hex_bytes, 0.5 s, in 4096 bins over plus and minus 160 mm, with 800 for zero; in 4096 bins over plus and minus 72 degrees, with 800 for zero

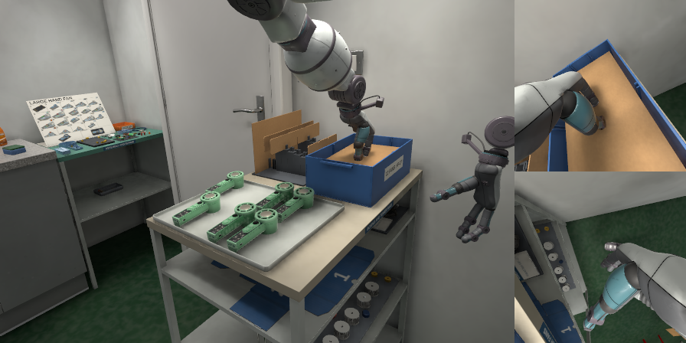R 505 448 810, -81 58 -11, 58 81 -9, 119, tips 21 -14 152, 30 130 154, 6 130 155. L 315 340 1019, -10 98 -15, -58 -18 -79, 0, tips 22 -43 152, 24 -72 154, 9 -56 78. Base. Camera 1237, -2 33 94, 100 7 0

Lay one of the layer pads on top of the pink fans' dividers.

8008008008008008000008008008008008008008008008007F77EF872800800800FFF800800800800800800800800800800800800
